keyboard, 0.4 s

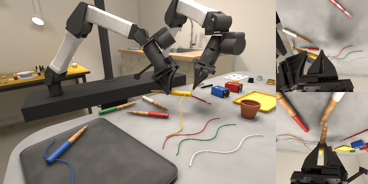R 107 226 604, 50 81 -30, 59 -7 81, 15. L 217 216 606, -49 85 -20, 80 34 -50, 0. Camera 312, -2 34 94, 100 6 0

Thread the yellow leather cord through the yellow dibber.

R> a17 r7 s24 x5 L> d18 r11 w23 x1
